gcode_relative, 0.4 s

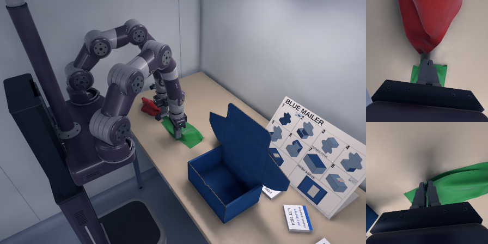R 397 -33 39, -1 0 -100, 12 99 0, 10. L 428 157 32, -1 0 -100, 100 0 -1, 2. Base. Camera -64 -870 951, 38 65 -66, 85 -53 -3

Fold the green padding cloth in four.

T1 G91 G1 X8.8 Y-2.4 Z54.1 A-0.2 B0.1 C1.3 S6.9
T2 G91 G1 X-1.8 Y-2.5 Z41.7 A-0.2 B0.5 C-0.5 S3.0
